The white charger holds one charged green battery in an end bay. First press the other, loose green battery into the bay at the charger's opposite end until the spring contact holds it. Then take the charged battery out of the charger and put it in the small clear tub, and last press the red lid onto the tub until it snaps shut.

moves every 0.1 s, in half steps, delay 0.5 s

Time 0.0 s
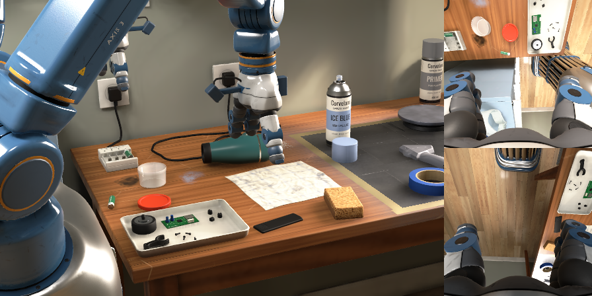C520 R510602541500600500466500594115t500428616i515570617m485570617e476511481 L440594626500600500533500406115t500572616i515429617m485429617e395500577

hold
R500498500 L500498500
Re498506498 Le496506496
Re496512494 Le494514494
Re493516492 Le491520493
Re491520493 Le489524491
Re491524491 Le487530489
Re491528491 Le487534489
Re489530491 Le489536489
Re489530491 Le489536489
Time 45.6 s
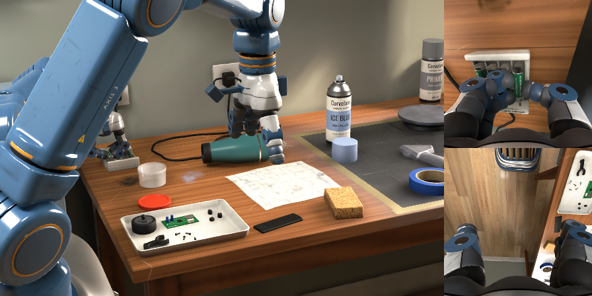C520 R510602540500600500466500594115t500428616i515570617m485570617e471529476 L420667703512599504407512465006t500515606i515487609m485486609e402600626

Lt500497498i500503498m500503498
Lt500501500i500499500m500499500
Lt500501500m500499500
Lt500502500i500499499m500498499
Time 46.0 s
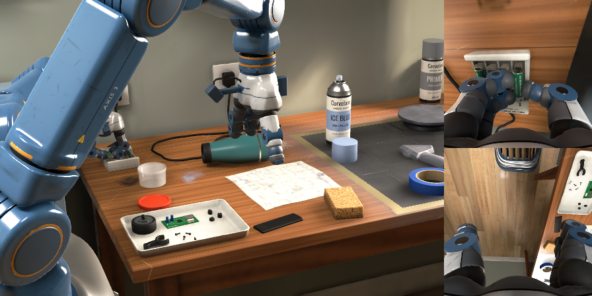C520 R510602540500600500466500594115t500428616i515570617m485570617e471529476 L420667703512599504407512465006t500515606i515487609m485486609e402599626

Lt500503500i500499499m500499499
Lt500503501
Lt500503502m500499500
Lt500503503
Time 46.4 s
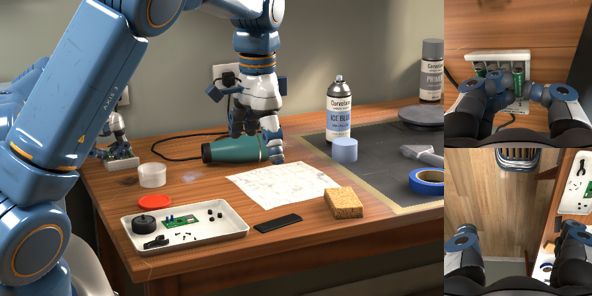C520 R510602540500600500466500594115t500428616i515570617m485570617e471529476 L421667703512599504407512465009t500516605i515485609m485485609e402599626

Lt500504503
Lt500504504
L498504498t500505504
L498494498
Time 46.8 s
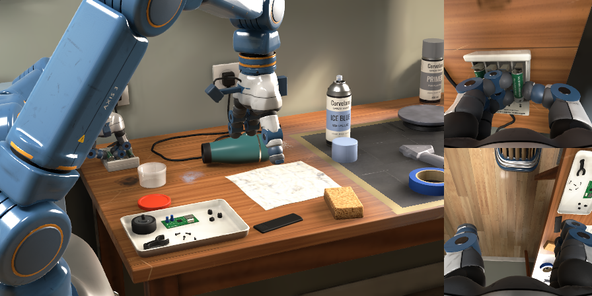C520 R510602540500600500466500594115t500428616i515570617m485570617e471529476 L421667703512599504407513465011t500516604i515484609m485483608e402600626

L498484498t500505504
L498474500
L498466498t500500501i500498500
L492470495498500506500t500499500i500498501m500499501
L481478491495500512500
L481488489495500514500
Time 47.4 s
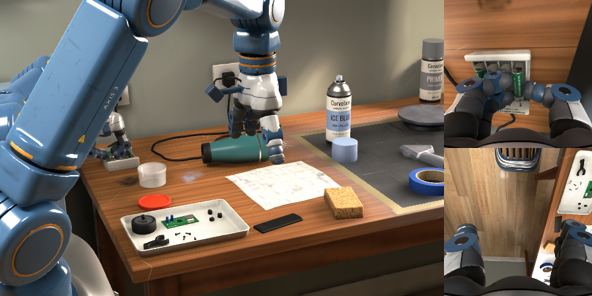C520 R510602541500600500466500594115t500428616i515570617m485570617e471529476 L420666703512599504407512465014t500519607i515484609m485483608e401597626

L481494491495500514500
L486496495497500510500
hold
L500498498
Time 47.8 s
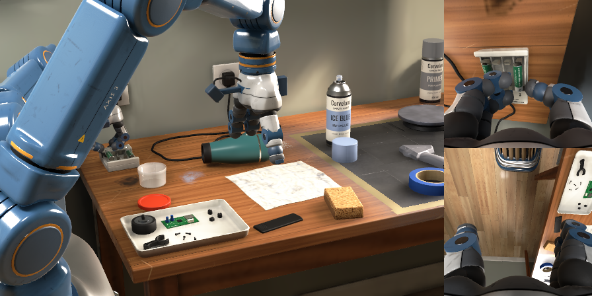C520 R510602541500600500466500594115t500428616i515570617m485570617e471529476 L419660702508600503407509465015t500520608i515482609m485483609e401593626

hold
hold
hold
hold
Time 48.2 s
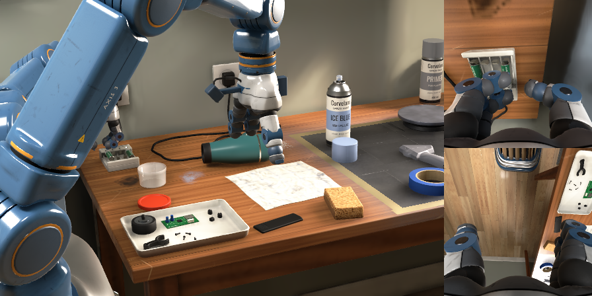C520 R510602541500600500466500594115t500428616i515570617m485570617e471529476 L416659701500600500406500465016t500520608i515482609m485482609e402592625

hold
L500508500
L500516500
L500520500
L498518500
L498516498
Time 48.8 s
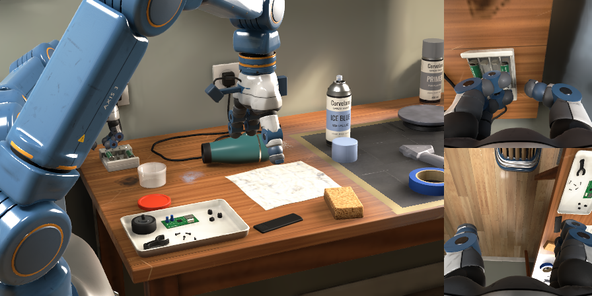C520 R510602541500600500466500594115t500428616i515570617m485570617e471529476 L416659700500600500406500465016t500520608i515482609m485482609e402592625

L498516500
L498516500m499499500
L498520500
L498522500m499498501
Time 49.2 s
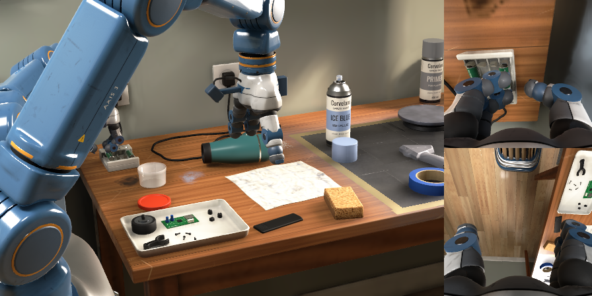C520 R510602541500600500466500594115t500428616i515570617m485570617e471529476 L416662700500600500406500465016t500520608i515482609m485482609e402594626

L500524500i499497502
L500520500
Li498495503m498496503
L500520498i498494504m498495504
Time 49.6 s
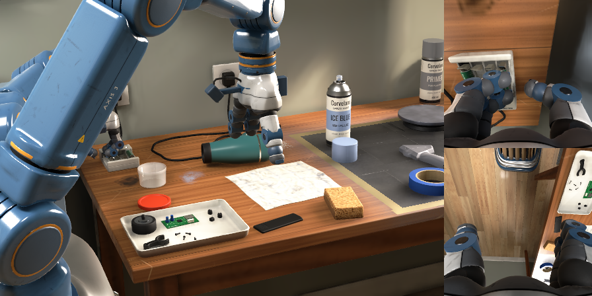C520 R510602540500600500466500594115t500428616i515570617m485570617e471529476 L415665701500600500406500465015t500520608i516483608m486483608e402596626

L500520498i497494504m498494504
Li497493505m498494505
Li497492505m498493505
L500518498m497493505
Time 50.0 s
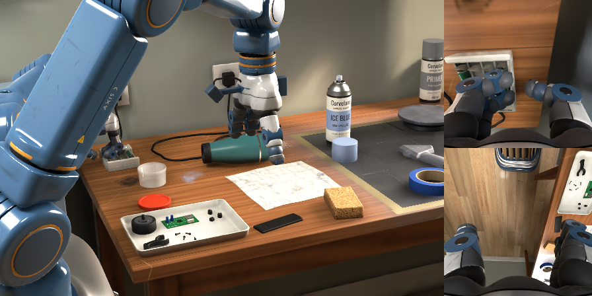C520 R510602540500600500466500594115t500428616i515570617m485570617e471529476 L415666701501600501406501465013t500520608i517485607m486484607e403598626

L500506500i496491506m497492506
L502492500i498495504m498495504
L512486503500500498500
L520486505504500494500i501500500m500501500
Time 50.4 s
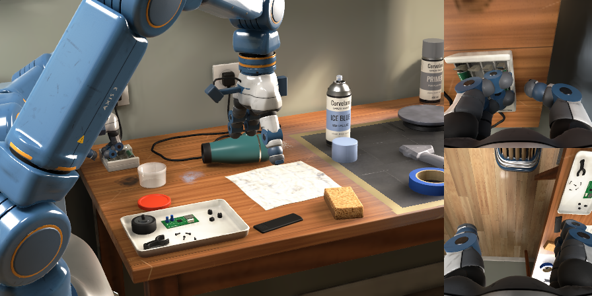C520 R510602540500600500466500594115t500428616i515570617m485570617e471529476 L415666701501600501406501465014t500520608i516484607m486484607e402597626

L522492504505498492500t500499500i501503499m501502499
L519502507506498494500i501503498m501503498
L510512505504500496500
L504516502
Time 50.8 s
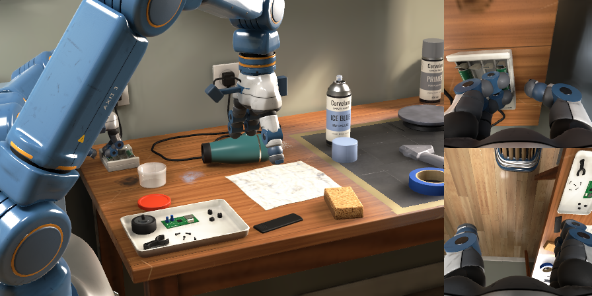C520 R510602541500600500466500594115t500428616i515570617m485570617e471529476 L416664701501600501406502465018t500520608i514479611m484479611e402596626

L500514500
L500512500
L500508500
hold
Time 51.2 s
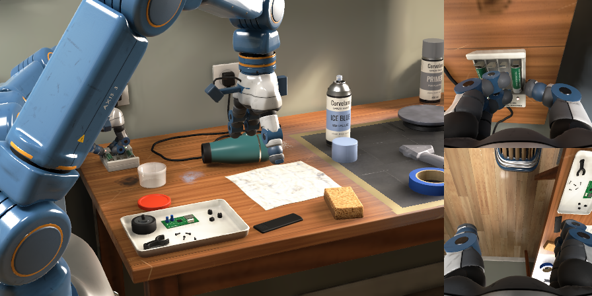C520 R510602541500600500466500594115t500428616i515570617m485570617e471529476 L420664702506600504407507465015t500519608i515481610m484481610e402595626

hold
hold
hold
Lt500495500i500505500m500505500
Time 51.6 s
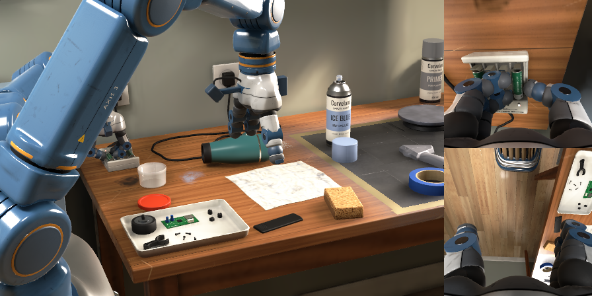C520 R510602541500600500466500594115t500428616i515570617m485570617e471529476 L420667702507600504407508465015t500519608i515482609m484482609e402597626

hold
Lt500495500i500505500m500505500
Lt500495500i500506503m500505502
Lt500499499i500501499m500501499
Lt500496496i500504496m500504496
Lt500490491i500507492m500508492
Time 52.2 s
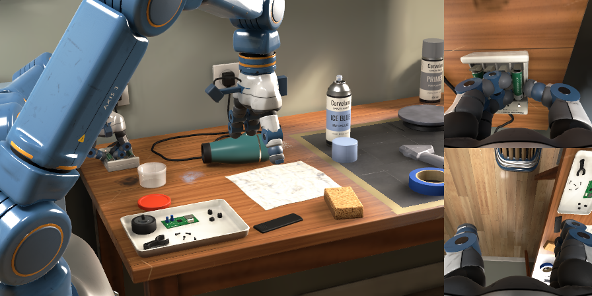C520 R510602541500600500466500594115t500428616i515570617m485570617e471529476 L420667702507600504407508465010t500517608i515484610m484484610e402597626

Lt500485486i500512489m500513489
hold
Li500512490
hold
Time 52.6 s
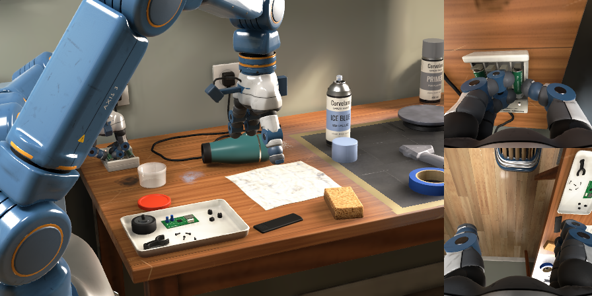C520 R510602541500600500466500594115t500428616i515570617m485570617e471529476 L420667702507600504407508465007t500516609i515486611m485486611e402597626

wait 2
L500498496
L497498490
L495498482
L494498474
L494498468e463452493
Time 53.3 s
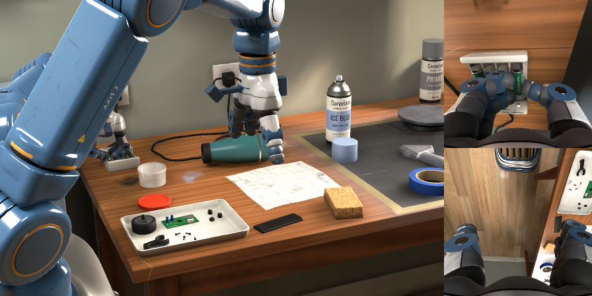C520 R510602541500600500466500594115t500428616i515570617m485570617e471529476 L420667702506600504407508465006t500515608i515486609m484486610e402597626

L492498467
L494498472
L496498478
L497498486
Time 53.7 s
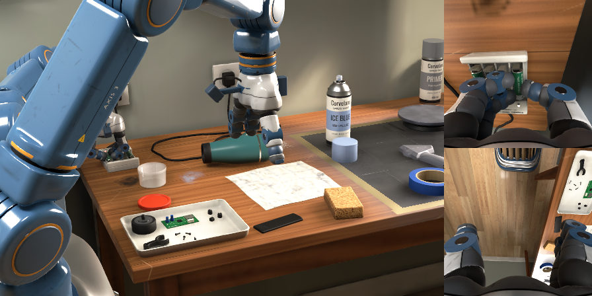C520 R510602541500600500466500594115t500428616i515570617m485570617e471529476 L420667700506600504407508465006t500515608i515486609m484486610e398589625

hold
hold
hold
Lt500492494i500507495m500507495
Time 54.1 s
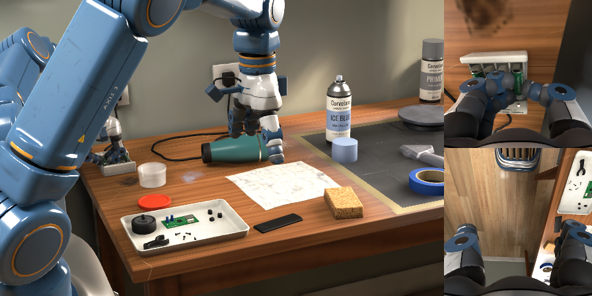C520 R510602541500600500466500594115t500428616i515570617m485570617e471529476 L418667693506600505407508465006t500515608i515486609m484486610e392581624

Lt500499500i500501500m500501500
Lt500501500i500499500m500499500
Lt500502500i500498500m500498500
Lt500503500i500497500m500497500
Lt500503500i500497500m500496500
Li500497500
Lt500502500
hold
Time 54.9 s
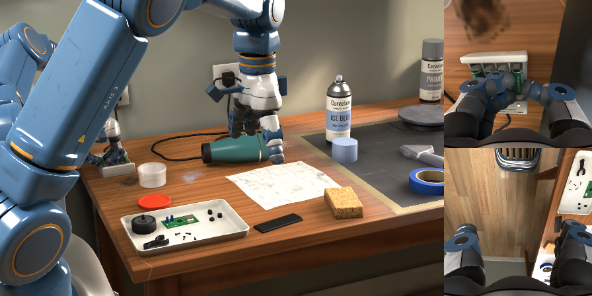C520 R510602541500600500466500594115t500428616i515570617m485570617e471529476 L418667692507600504407508465007t500516608i515486610m484486610e392580623

hold
hold
L500488500
L504474502m500501500
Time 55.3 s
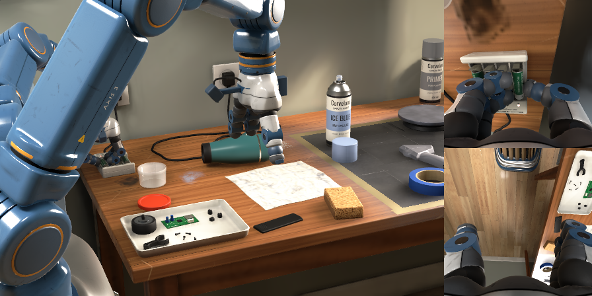C520 R510602541500600500466500594115t500428616i515570617m485570617e471529476 L418667692507600504407508465014t500519608i515482609m484482610e392580623

L519460511498500504500t500498499i500502499m500502499
L536454524495500508500t500498500i500502500m500503500
L542460527493500509500t500498499i500502499m500502499
L538470523495500508500t500494496i500506497m500506497
L521484513t500499499i500501499m500501499
Lt500495498i500504498m500504498
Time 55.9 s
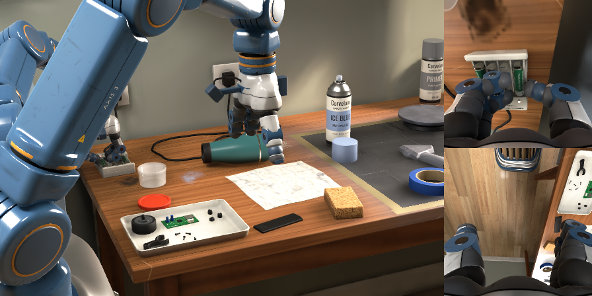C520 R510602541500600500466500594115t500428616i515570617m485570617e471529476 L419663693506600504407507465014t500519608i515482610m484482610e394579623

Lt500501502i500500501m500500501
Lt500499500i500501500m500501500
Lt500502502i500498501m500498501
Li500499501m500499501
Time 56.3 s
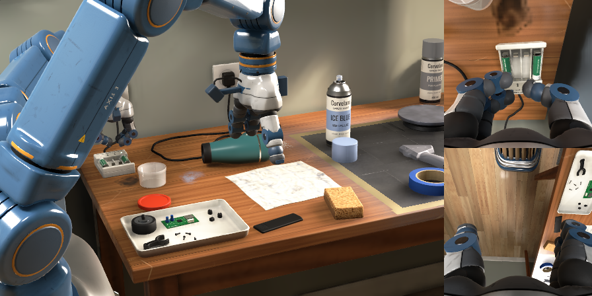C520 R510602541500600500466500594115t500428616i515570617m485570617e471529476 L428655698500600500406500465008t500516606i515485608m484486608e406587625

hold
hold
L506510500500500498500
L512522497502500496500
L516534497502500494500
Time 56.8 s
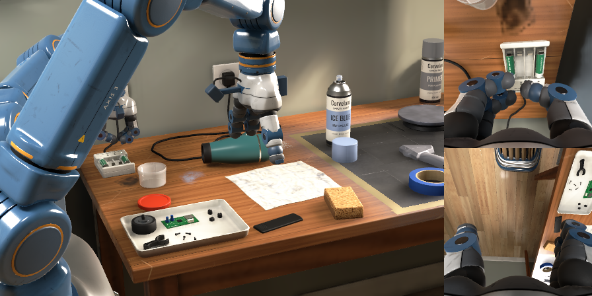C520 R510602541500600500466500594115t500428616i515570617m485570617e471529476 L427655698500600500406500465007t500515607i515486609m484486609e406587625

L516538497502500494500
L512534499502500496500
L506526500502500498500
L502520500
L498516500
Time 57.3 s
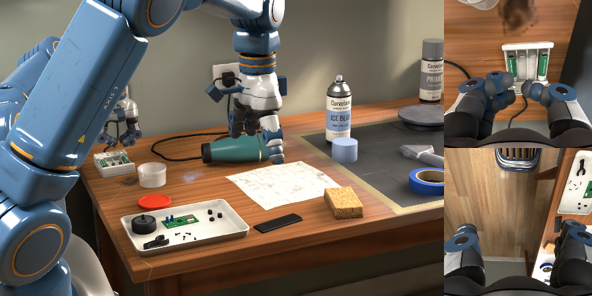C520 R510602541500600500466500594115t500428616i515570617m485570617e471529476 L429658698502600501406502465008t500516608i515485609m484486609e406589625

L500512500
L500512498t500500501
hold
Lt500501502
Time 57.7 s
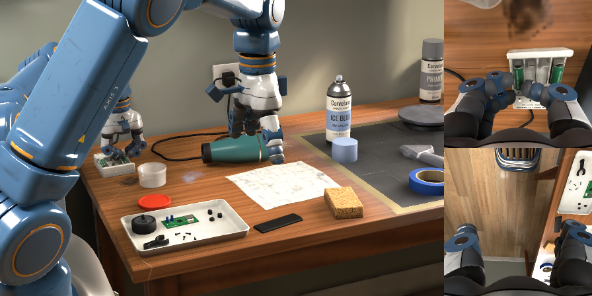C520 R510602541500600500466500594115t500428616i515570617m485570617e471529476 L432666697505600502407505465008t500516608i515485609m484486609e406592625

L502510500i500501500
Lt500502503
Lm501501500
Lt500500502i501500500m501504501
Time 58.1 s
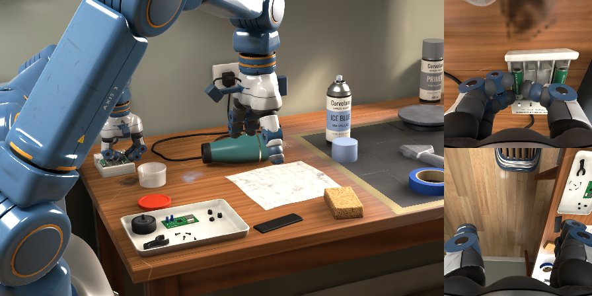C520 R510602540500600500466500594115t500428616i515570617m485570617e471529476 L431667697504600502407505465007t500514606i515485609m484485609e406593625

Lt500502502m500506502
Lt500499499i500503498m500503497
Lt500492494i500508494m500507492
Lt500486488i500513490m500511488
Lt500488490
Lt500488490
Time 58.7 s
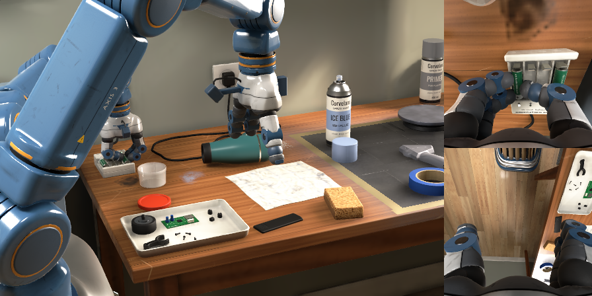C520 R510602540500600500466500594115t500428616i515570617m485570617e471529476 L431667697504600502407505465005t500514607i515485609m485487611e406593625

Lt500487489m500513489
Li500513490
hold
hold
L494514496
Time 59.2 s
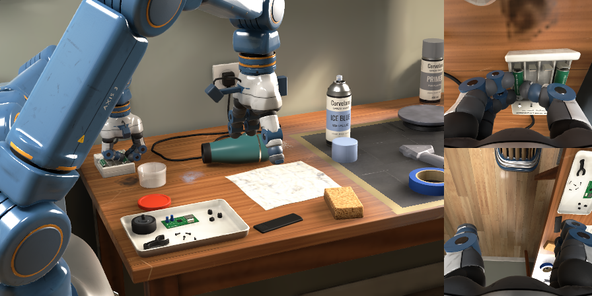C520 R510602540500600500466500594115t500428616i515570617m485570617e471529476 L432667697505600502407505465004t500513606i515486609m485487610e406593625

L488520495
L488520495t500487488i500514489m500514488
hold
L490520495502500502500
L490520495506500504500
L490520495506500506500
L490518495506500504500
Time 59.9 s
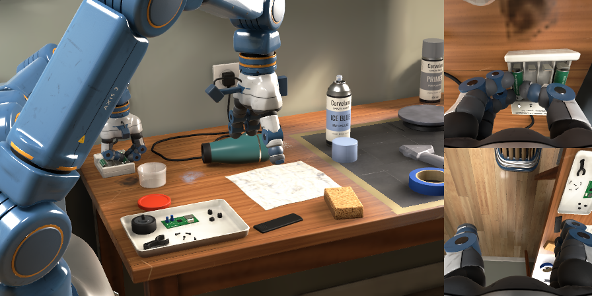C520 R510602540500600500466500594115t500428616i515570617m485570617e471529476 L431667697506600503407506465004t500513606i515486609m485486610e405592625

L490518495506500504500
L490518495508500505500
L489518493508502505500
L489518493508502505500
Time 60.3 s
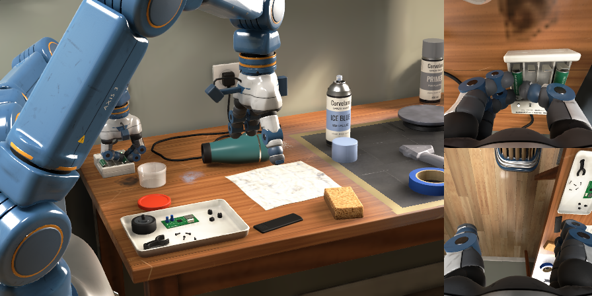C520 R510602540500600500466500594115t500428616i515570617m485570617e471529476 L431667697505600507407507465004t500513605i516485609m485486610e403588625

L489518493508500505500
L489518493508500505500
L489518493508502505500
L489518493508502505500
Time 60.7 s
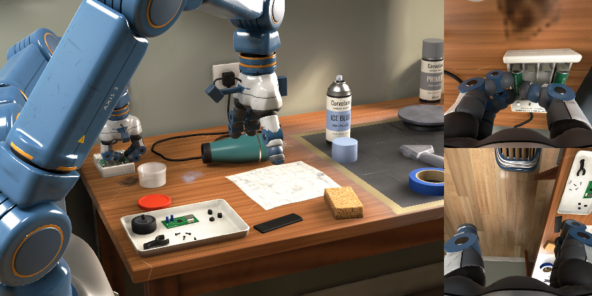C520 R510602540500600500466500594115t500428616i515570617m485570617e471529476 L431667697504599514407509466004t500513605i515485609m485486610e401582624

L487518493507500508500
L487518493507500510500
L489518493509500509500
L489518493509500509500
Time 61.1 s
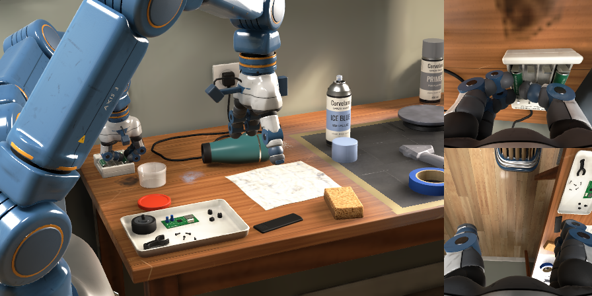C520 R510602540500600500466500594115t500428616i515570617m485570617e471529476 L431667697503598521406510466004t500513605i515485609m485486610e401578623

L489518493509502509500
L489518493509502509500
L489520493511500509500
L489520493511498511500
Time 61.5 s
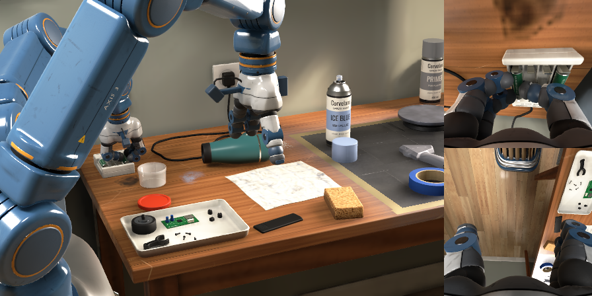C520 R510602540500600500466500594115t500428616i515570617m485570617e471529476 L431666696500596527406510466005t500513605i515485609m485486610e402574622

L489520493511500511500
L489520493511500511500e522496496
L487520493511500511500e526496496
L487522493511500509500
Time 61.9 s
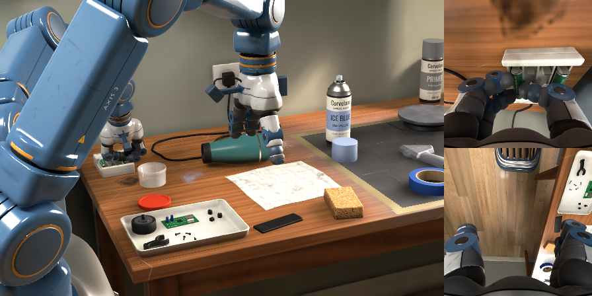C520 R510602540500600500466500594115t500428616i515570617m485570617e471529476 L431666696497594535406509467005t500513605i515485609m485486610e405570621

L489522493511498509500
L489522493511498511500
L488522495511500511500
L488522495511500511500
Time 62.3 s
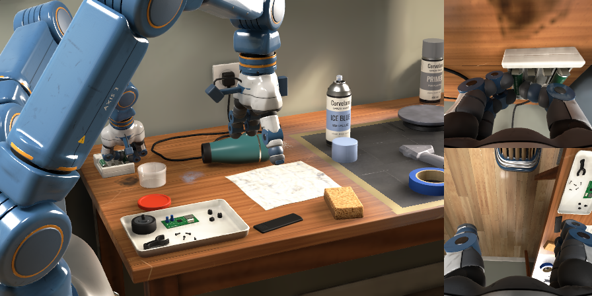C520 R510602540500600500466500594115t500428616i515570617m485570617e471529476 L431666695492590544406507468005t500513605i515485608m485486610e410567619

hold
L488522497
hold
hold
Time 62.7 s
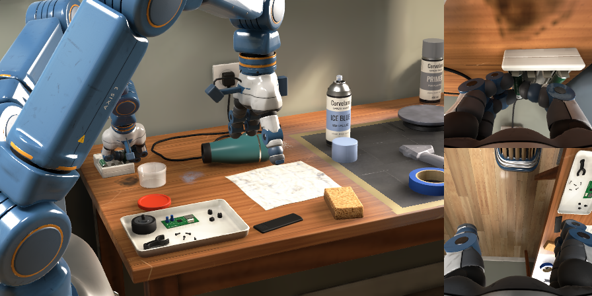C520 R510602540500600500466500594115t500428616i515570617m485570617e471529476 L432665695489585552405507468004t500513606i514485608m484486610e417565616

L490518499
L492512501
L494506502
L494500504
L494496506
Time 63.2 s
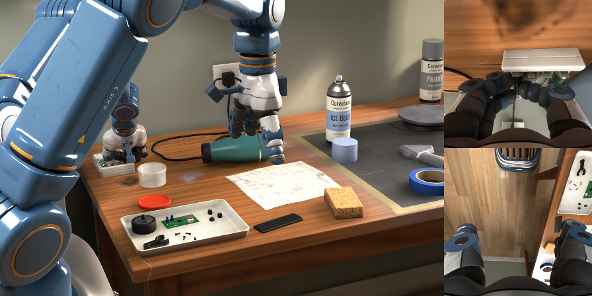C520 R510602540500600500466500594115t500428616i515570617m485570617e471529476 L432665695487583555405506468004t500513606i514485608m484486610e420564615

L494494506
L496490504
L498484504
L498480506
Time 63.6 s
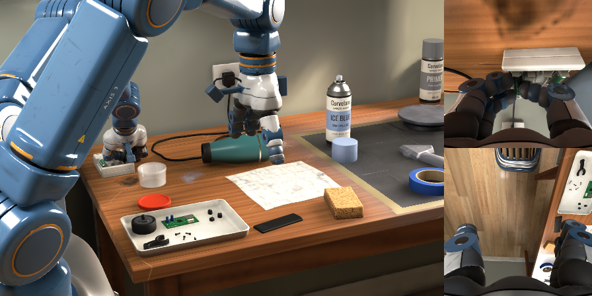C520 R510602541500600500466500594115t500428616i515570617m485570617e471529476 L432665695486583554405505468004t500513606i514486609m484487610e420564616

L498476506496498498500t500486487
L498474504482498495500
L498474502467498492500
L498476502461498489500
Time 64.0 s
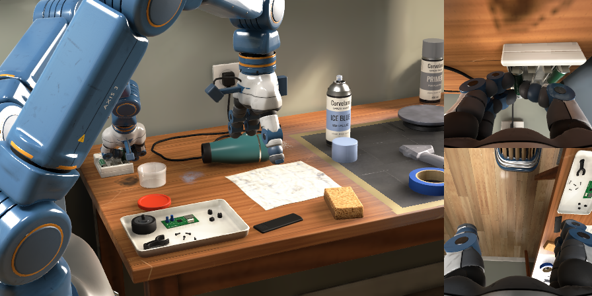C520 R510602541500600500466500594115t500428616i515570617m485570617e471529476 L431664696485583554405504468004t500513606i514486609m485487610e419564616

L500478502459498489500
L500478502463500489500
L500482500469500490500
L500490498482500495500
